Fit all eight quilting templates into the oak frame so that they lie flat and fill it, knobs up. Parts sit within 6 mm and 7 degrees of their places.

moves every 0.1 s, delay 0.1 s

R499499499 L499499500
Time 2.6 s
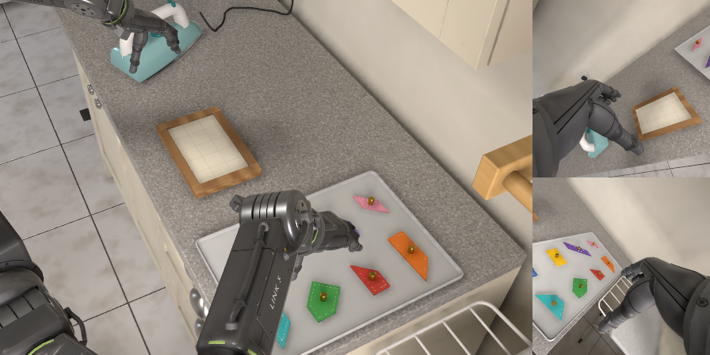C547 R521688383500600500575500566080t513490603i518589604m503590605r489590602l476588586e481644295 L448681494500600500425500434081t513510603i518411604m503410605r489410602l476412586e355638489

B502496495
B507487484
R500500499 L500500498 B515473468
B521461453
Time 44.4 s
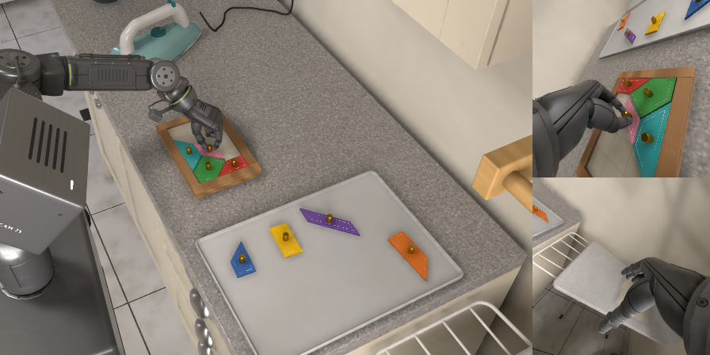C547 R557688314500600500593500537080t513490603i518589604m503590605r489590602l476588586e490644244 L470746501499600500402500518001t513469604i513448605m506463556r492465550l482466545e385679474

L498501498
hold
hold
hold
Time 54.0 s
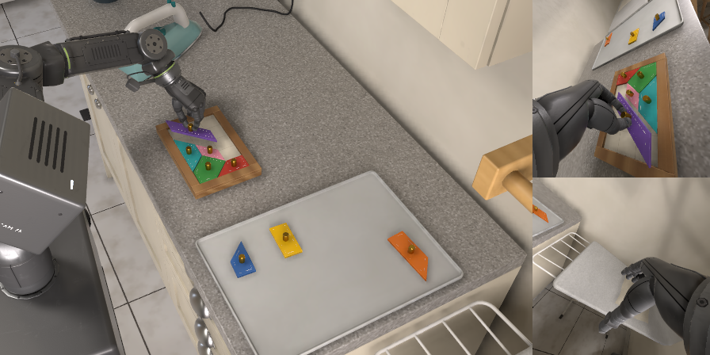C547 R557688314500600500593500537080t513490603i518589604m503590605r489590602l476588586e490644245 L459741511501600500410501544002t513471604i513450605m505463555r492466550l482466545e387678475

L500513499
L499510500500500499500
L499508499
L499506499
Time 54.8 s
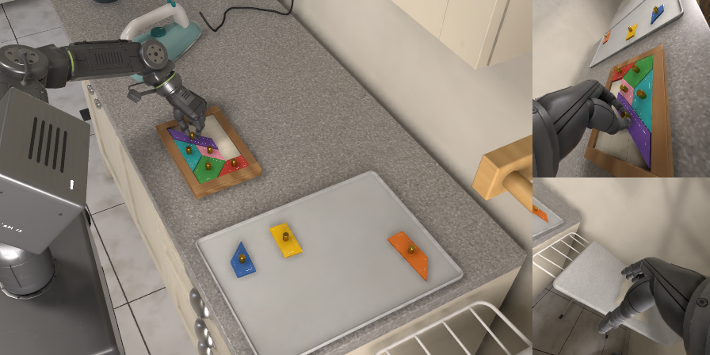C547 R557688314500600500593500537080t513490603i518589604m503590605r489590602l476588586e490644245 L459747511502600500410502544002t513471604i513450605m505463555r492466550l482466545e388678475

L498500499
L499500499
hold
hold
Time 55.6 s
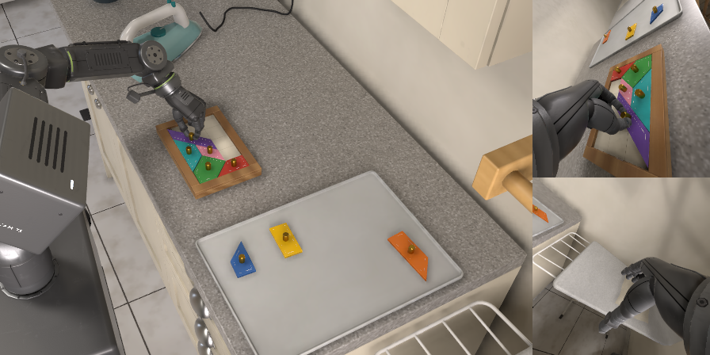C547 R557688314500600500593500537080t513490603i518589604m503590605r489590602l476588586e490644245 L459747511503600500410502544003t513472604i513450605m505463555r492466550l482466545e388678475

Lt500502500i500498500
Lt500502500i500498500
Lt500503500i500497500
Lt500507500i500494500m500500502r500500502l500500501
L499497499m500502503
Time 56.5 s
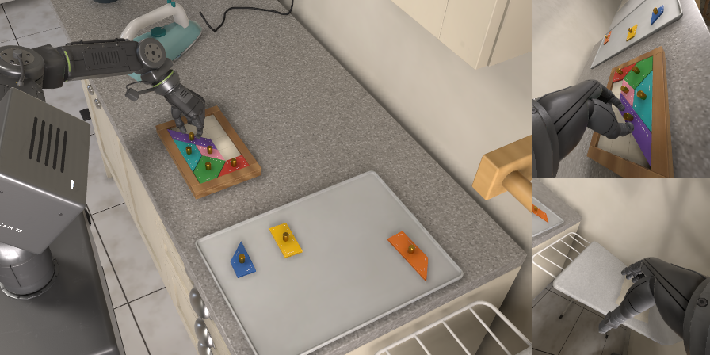C547 R557688314500600500593500537080t513490603i518589604m503590605r489590602l476588586e490644245 L459743510503600500410502544014t512480604i512441605m505465559r492466553l482466547e386678475

L523489468m500499502r500500502l500501503
L532493456500498500500
L538496448500497500500
L540497445500497500500m500499501
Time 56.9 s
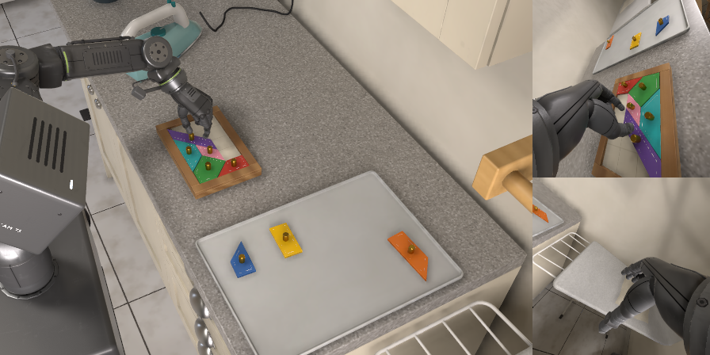C547 R557688314500600500593500537080t513490603i518589604m503590605r489590602l476588586e490644245 L467739500502600500409501542015t512480604i512441605m505464561r492466555l482467550e386677474

L540499444500497500500
L540499444499497499500
L540499443499497499500
L540499443499497499500
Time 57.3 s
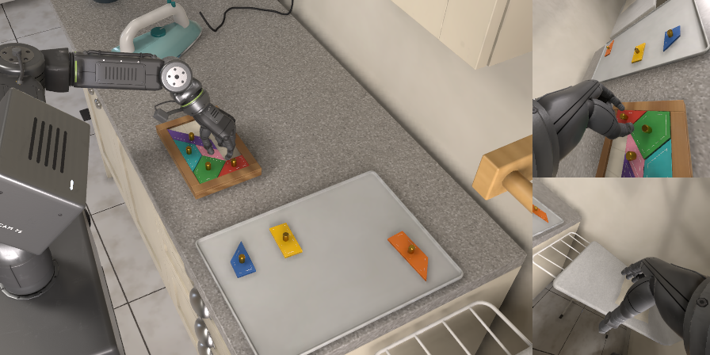C547 R557688314500600500593500537080t513490603i518589604m503590605r489590602l476588586e490644245 L480739483501600500408501539015t512480604i512441605m506464562r492466555l482467550e391677476

L540499443500497500500
Re500499500 L541499444500497500500e540495510
L541499444500497500500e546493509
L540501445500497500500e551491507
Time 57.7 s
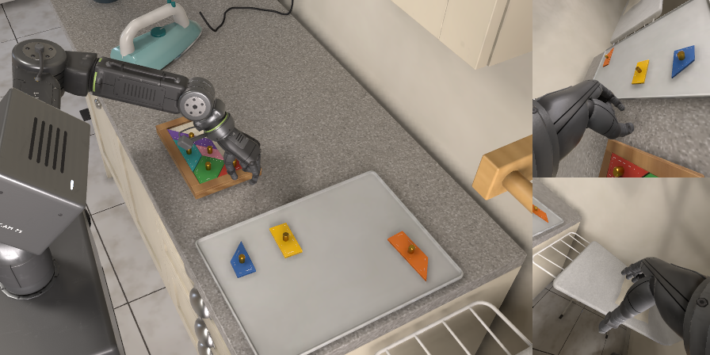C547 R557688314500600500593500537080t513490603i518589604m503590605r489590602l476588586e490644245 L494739464500600500407500536015t512480604i512441605m506464562r492466555l482467550e403676479

L539507445499497500500e555494505
L538513447499497499500
L531516455499497499500
L523514466
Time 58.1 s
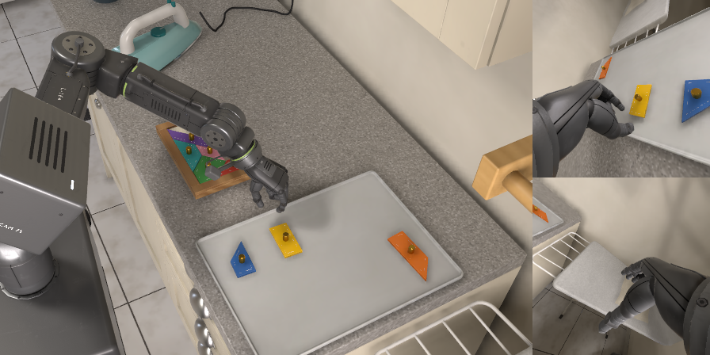C547 R557688314500600500593500537080t513490603i518589604m503590605r489590602l476588586e490644245 L507741447500600500405500532015t512480604i512441605m506464562r492466555l482467550e421675480

L513508480
L505504491
hold
hold
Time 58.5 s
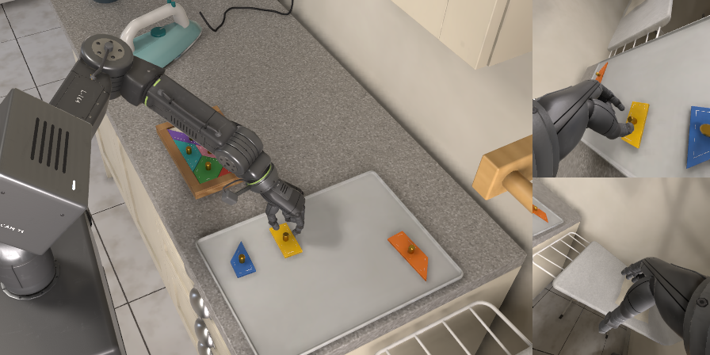C547 R557688314500600500593500537080t513490603i518589604m503590605r489590602l476588586e490644244 L512744440500600500405500531015t512480604i512441605m506464562r492466555l482467550e427676480

hold
hold
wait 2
L498500501
hold
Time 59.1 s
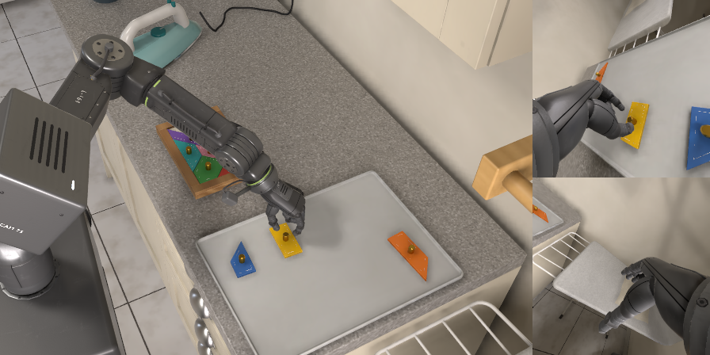C547 R557688314500600500593500537080t513490603i518589604m503590605r489590602l476588586e490644244 L512745440501600500405501531015t512480604i512441605m506464562r492466555l482467550e427676480

hold
hold
L499499500
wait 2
L499507500t500495500i500506500
L500515501
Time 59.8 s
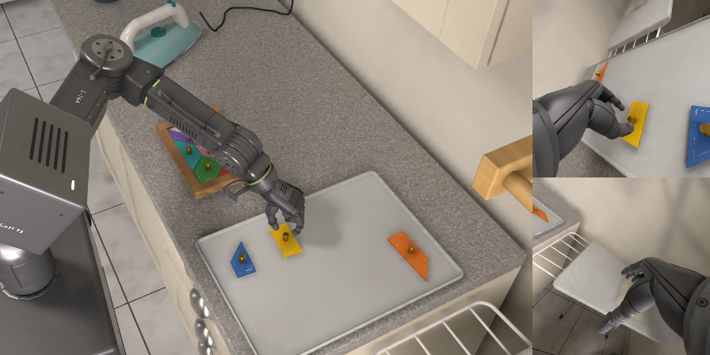C547 R557688314500600500593500537080t513490603i518589604m503590605r489590602l476588586e490644244 L512745440501600500405501531015t512480604i512441605m506464562r492466555l482467550e426676480

L500517501t500495500i500506500
L500513501t500496500i501506500
L499507500501500500500t500496500i501506500
Lt500496500i501506500
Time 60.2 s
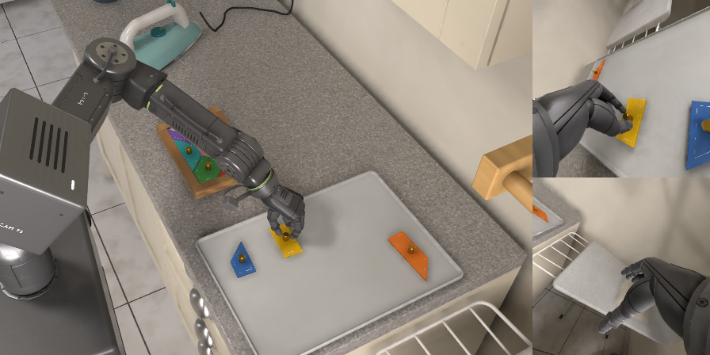C547 R557688314500600500593500537080t513490603i518589604m503590605r489590602l476588586e490644244 L512750441501600500405501531005t513474604i513449606m506464562r492466555l482467550e428678480

Lt500498500i500501500
Lt501496499i501506498
Lt501494498i501508497m500500497r499500498l501500498
L499499500t501493498i501509497
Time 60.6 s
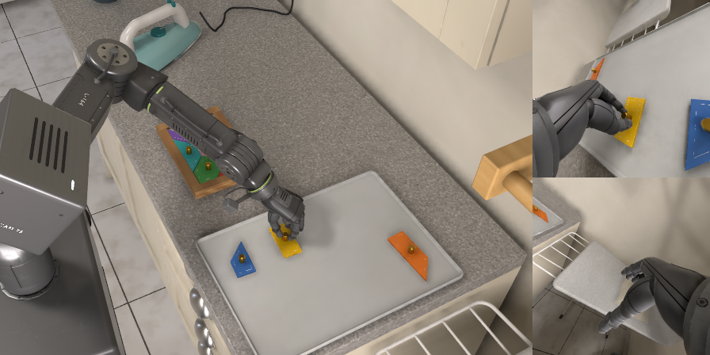C547 R557688314500600500593500537080t513490603i518589604m503590605r489590602l476588586e490644244 L512750440500600500405500531003t513473605i513451606m505463562r492466555l482467550e428678480

L499495500r500500498
L498489501i501507498m500500497r500500498l500500498
L495477507r500500498
L490466517500499500500
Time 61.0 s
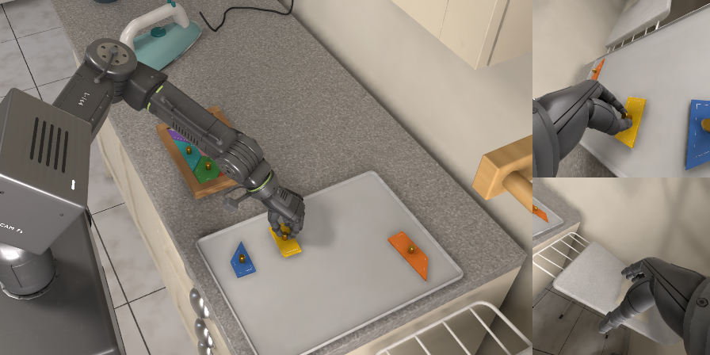C547 R557688314500600500593500537080t513490603i518589604m503590605r489590602l476588586e490644244 L512748441500600500405500531003t513473605i513452606m506463558r492466552l482467547e427677480

L483462532m500500498r500499498l500499498
L476466545500498501500
L472478553
L470489556499498500500
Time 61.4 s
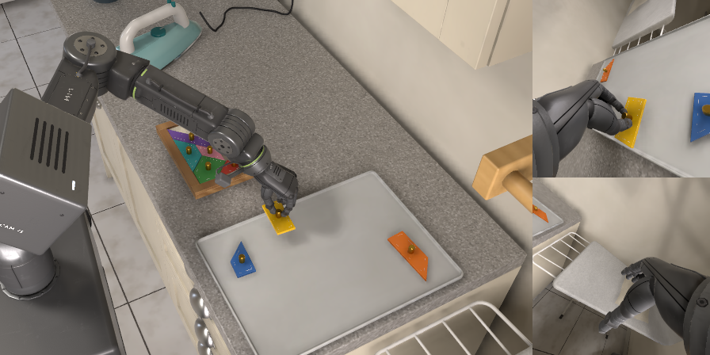C547 R557688314500600500593500537080t513490603i518589604m503590605r489590602l476588586e490644244 L506737451500600501404500530003t513473605i513452606m506463556r492465550l482466545e413674481

L470496557
L470499557500498500500
L469499557
L469499557501498501500
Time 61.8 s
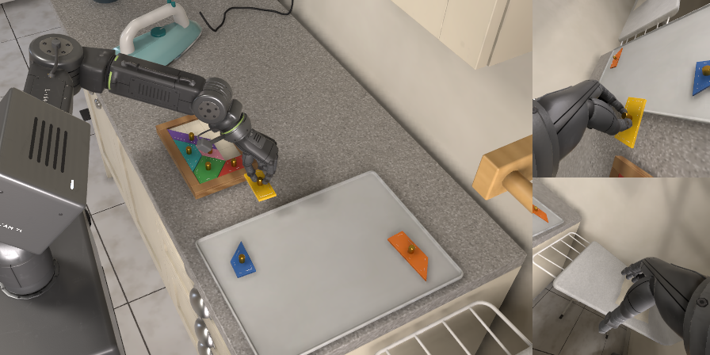C547 R557688314500600500593500537080t513490603i518589604m503590605r489590602l476588586e490644244 L497735470501600500404501528003t513473605i513452606m506463556r492465550l482466545e401676479

L469500557
L470502557500498500500
L470506556500498500500
L472510554
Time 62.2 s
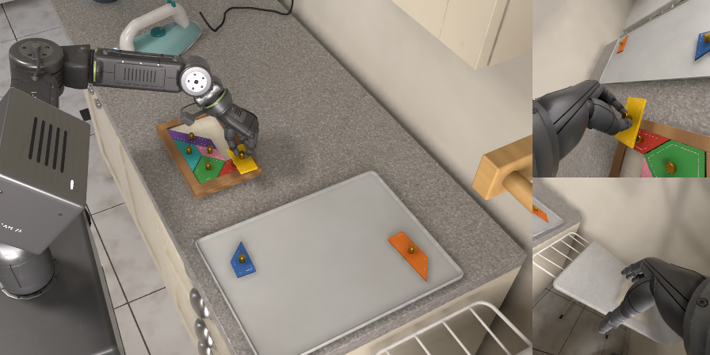C547 R557688314500600500593500537080t513490603i518589604m503590605r489590602l476588586e490644245 L487736489500600500403500526003t513473605i513452606m506463556r492465550l482466545e395676478

L476511545501498500500
L482509533
L489505519
hold
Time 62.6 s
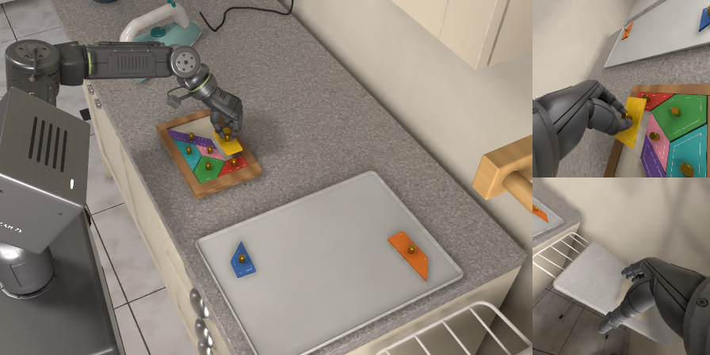C547 R557688314500600500593500537080t513490603i518589604m503590605r489590602l476588586e490644245 L480739503501600499403501524003t513473605i513452606m506463556r492465550l482466545e394677477

hold
hold
hold
hold
hold
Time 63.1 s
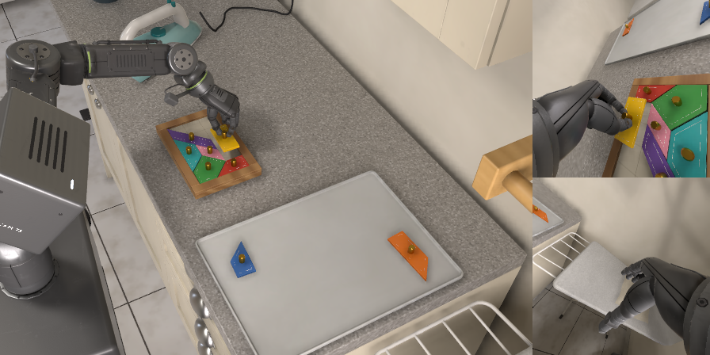C547 R557688314500600500593500537080t513490603i518589604m503590605r489590602l476588586e490644245 L479740505500600500403500524003t513473605i513452606m506463556r492465550l482466545e395677477

L499499498
hold
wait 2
L499503499502499495500
L499508499504498491500
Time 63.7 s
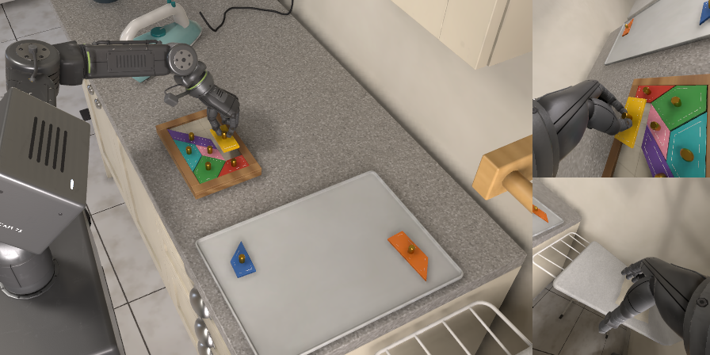C547 R557688314500600500593500537080t513490603i518589604m503590605r489590602l476588586e490644245 L479740505501600500403501524003t513473605i513452606m506463556r492465550l482466545e394677477

L498512498505498488500
L497513498505499489500
L497512498504500493500
L498509498502500496500
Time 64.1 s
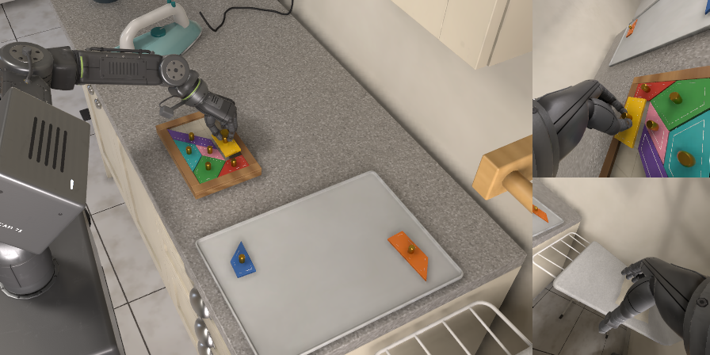C547 R557688314500600500593500537080t513490603i518589604m503590605r489590602l476588586e490644245 L479744504513599506403511523003t513473605i513452606m506463556r492465550l482466545e390677476

L499505498
L499502496500500500500
L500501497498500505500
L501501499496500509500
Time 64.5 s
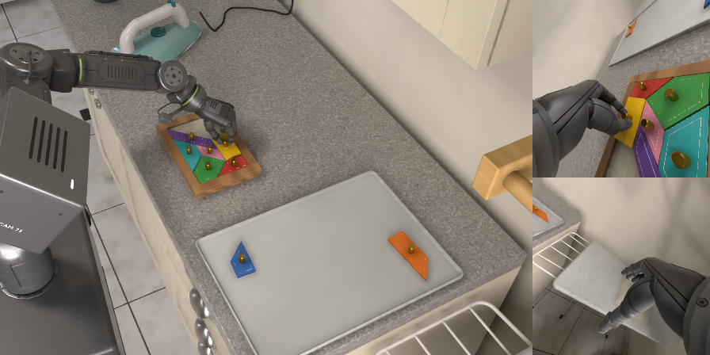C547 R557688314500600500593500537080t513490603i518589604m503590605r489590602l476588586e490644245 L479746504513599506403512523003t513473605i513452606m506463556r492465550l482466545e390677476

L502502501494500511500
L503502502495500510500
L502501502
hold
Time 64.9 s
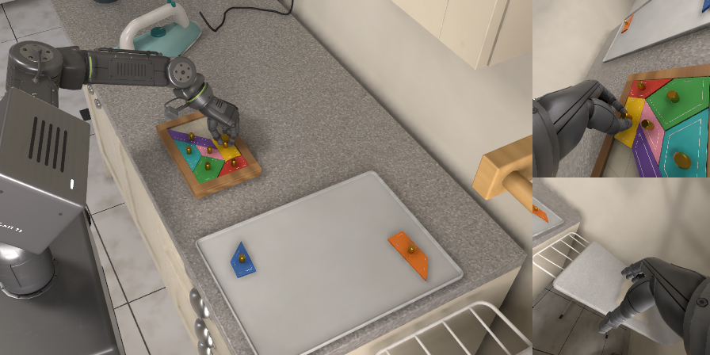C547 R557688314500600500593500537080t513490603i518589604m503590605r489590602l476588586e490644245 L479747504502600500403502523003t513473605i513452606m506463556r492465550l482466545e396678478

L500499500500500501500
L499499499
hold
hold
L499499499501500500500t500496499i500503499
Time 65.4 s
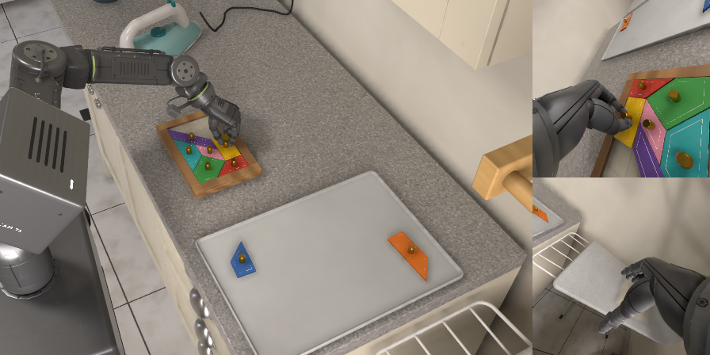C547 R557688314500600500593500537080t513490603i518589604m503590605r489590602l476588586e490644245 L479747504501600500403501523003t513473605i513452606m506463556r492465550l482466545e396678478

L499499499502500499500t501500500i500501500
Lt500501500i500499500
Lt500502500i500499500
Lt500502500i500498500
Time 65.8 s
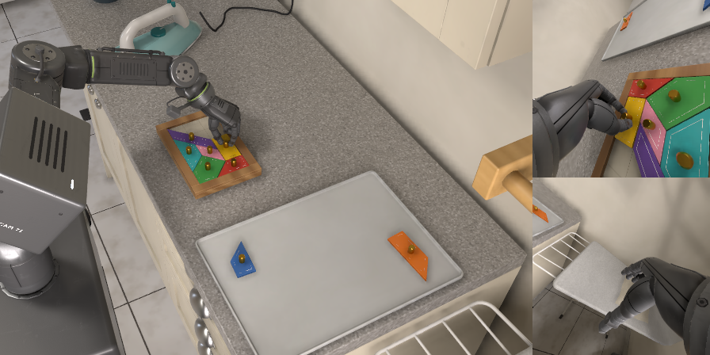C547 R557688314500600500593500537080t513490603i518589604m503590605r489590602l476588586e490644245 L479747504502600502403501523005t513474605i513451606m506463556r492465550l482466545e396678478

Lt500503500i500497500
Lt500507500i499490500m500500502r500500502l500500501
L500497499t500505500l501502502
L499487499499500500500t500503500l500501503
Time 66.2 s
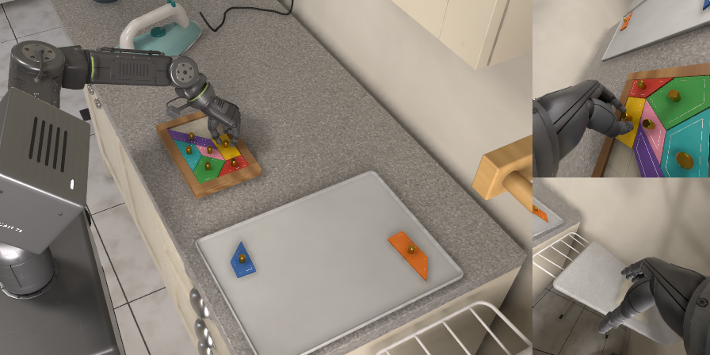C547 R557688314500600500593500537080t513490603i518589604m503590605r489590602l476588586e490644245 L479747504502600502403501523015t512480605i513443606m506463557r492465551l482466546e396678478

L500476498498500501500i500498500m500500502r500500502l500501502
L500475490498502501500
L502482479499505501500m500500502r500500502l500500501
L504490461499509500500m500500502l501500501
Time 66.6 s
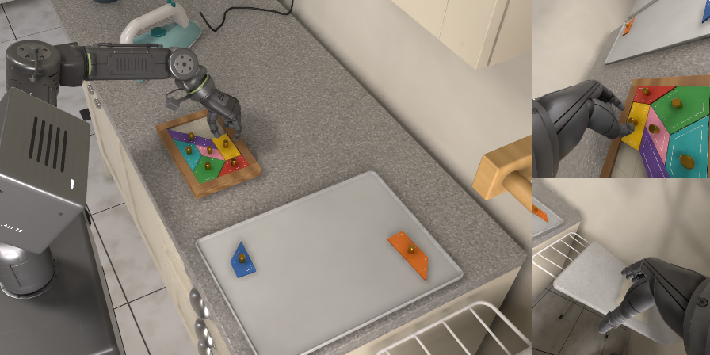C547 R557688314500600500593500537080t513490603i518589604m503590605r489590602l476588586e490644245 L480740502501600500403501524016t512481605i513440606m506463559r492465553l482467548e394677477

L507494445500512500500i500501499l501500501
L508496435500514500500m500500502r500501501l500500501
L508498430500515500500l500500501
L509498429499516500500
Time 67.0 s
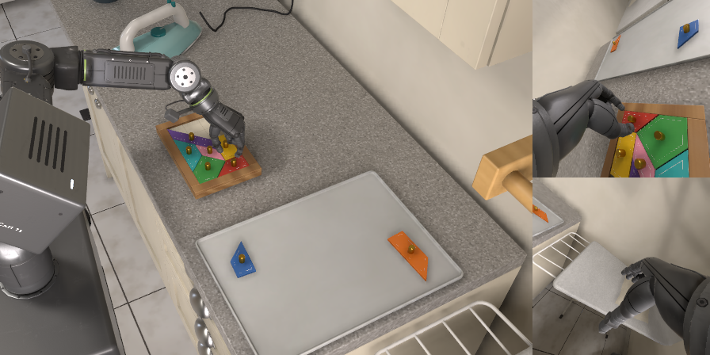C547 R557688314500600500593500537080t513490603i518589604m503590605r489590602l476588586e490644245 L482738483501600501407501538016t512481605i513441605m506463561r492466555l482467549e392677477

L509499429499516500500r500500501
L509500429499516501500
L508500430499516501500
L508500429499516500500
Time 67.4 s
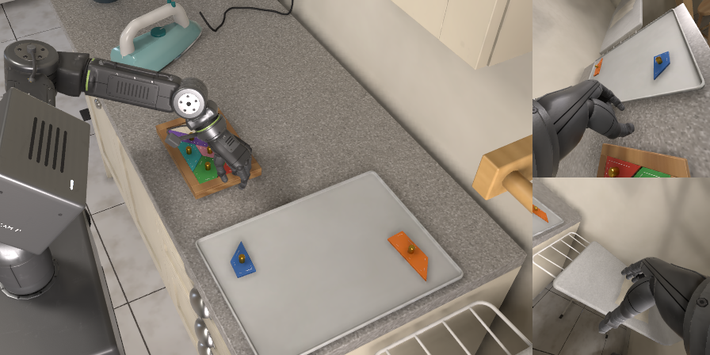C547 R557688314500600500593500537080t513490603i518589604m503590605r489590602l476588586e490644245 L486738460500600500416500554016t512481605i513441605m506463562r492466556l482467550e395677478

L508501429499516500500e530501507
L508508430500516500500e538502507
L508514433500516500500e544502506
L506516444500513500500
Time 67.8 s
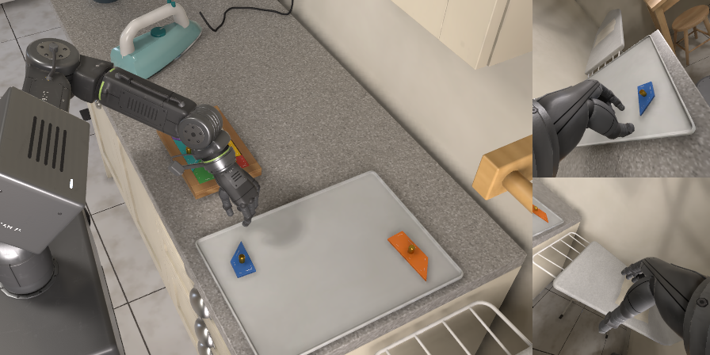C547 R557688314500600500593500537080t513490603i518589604m503590605r489590602l476588586e490644245 L489741437500600501427499568016t512481605i513441605m506463562r492466556l482467550e406678480

L504514458499510500500
L502509475
L500504488
hold
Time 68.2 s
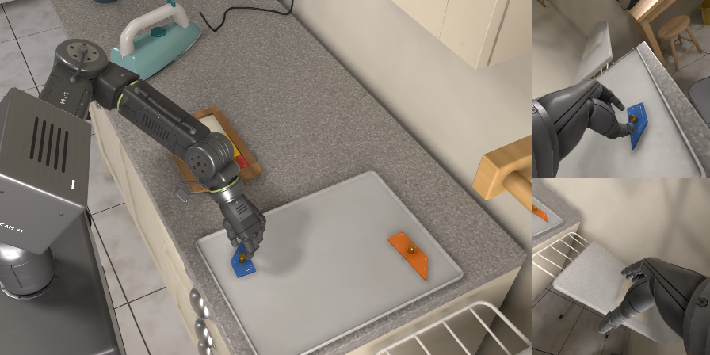C547 R557688314500600500593500537080t513490603i518589604m503590605r489590602l476588586e490644244 L490744426500600500433500574016t512481605i513441605m506463562r492466556l482467550e415679480

hold
hold
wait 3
L499500501
hold
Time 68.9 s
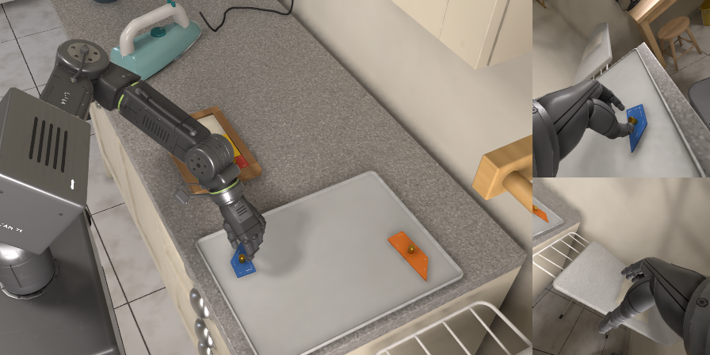C547 R557688314500600500593500537080t513490603i518589604m503590605r489590602l476588586e490644244 L490744426500600500433500574016t512481605i513441605m506463562r492466556l482467550e415679480

hold
hold
L499508500t500496500i500502500
L499515501t500494500i500504500
L499517501t500494500
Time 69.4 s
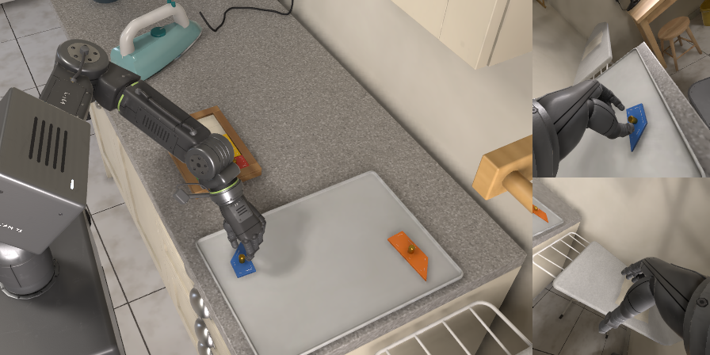C547 R557688314500600500593500537080t513490603i518589604m503590605r489590602l476588586e490644244 L490746427500600500433500574014t512479605i513442605m506463562r492466556l482467550e415679480

L499513501t500495500i500504500
L499507500t500495500i500504500
Lt500495500i500504500
Lt500495500i500504500
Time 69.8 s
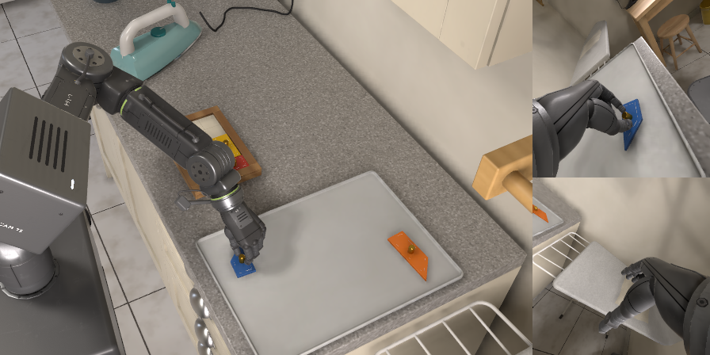C547 R557688314500600500593500537080t513490603i518589604m503590605r489590602l476588586e490644244 L490750427500600500433500574005t513473605i513447605m506463562r492466556l482467550e416681480

L499500500t500495499i501504500
Lt500497499i500502499
L499499500t501493498i501506498m500500498r500500498l500499499
L499495500t501494498m500500497l501500498
L498489501t501493498i501506498r500500497
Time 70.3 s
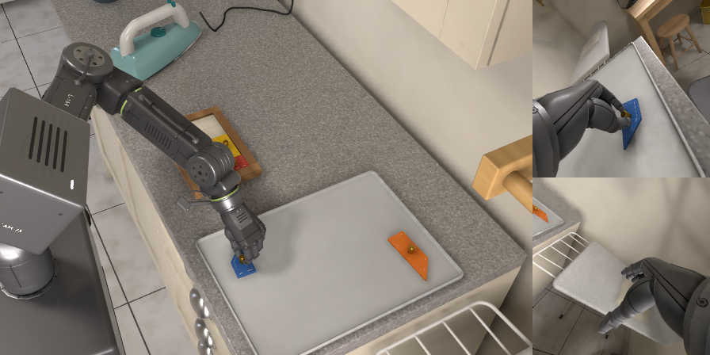C547 R557688314500600500593500537080t513490603i518589604m503590605r489590602l476588586e490644244 L490750427500600500433500574001t513470605i513449605m506463561r492466555l482467549e416681480

L497477509500495499500m500500497l500500498
L494466521500489500500t500494498r500500498l500500498
L490462539500479500500m500500497r500500498
L486466554500472500500
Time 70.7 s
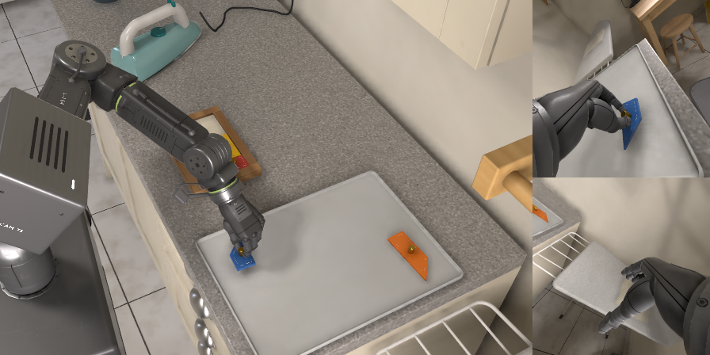C547 R557688314500600500593500537080t513490603i518589604m503590605r489590602l476588586e490644244 L489742431500600500428500569001t513470605i513449605m506463557r492466552l482467547e408678480

L484478565500466500500
L483488569500464500500r500499499l500499499
L483496570500463500500
L483499570501463500500e465501486
